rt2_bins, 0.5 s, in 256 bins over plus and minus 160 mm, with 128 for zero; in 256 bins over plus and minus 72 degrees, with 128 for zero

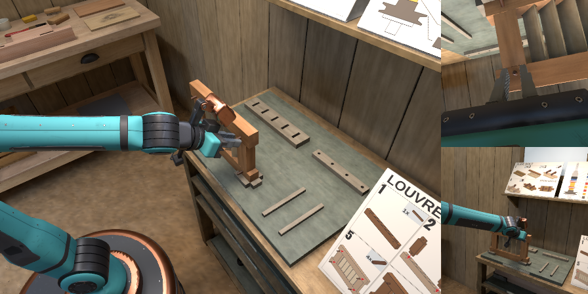R 561 -124 198, 82 0 -57, 0 100 0, 20. Base. Camera 246 -649 771, 33 64 -70, 84 -54 -9

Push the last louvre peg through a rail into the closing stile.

0 75 149 149 128 129 128 209 128 128 128
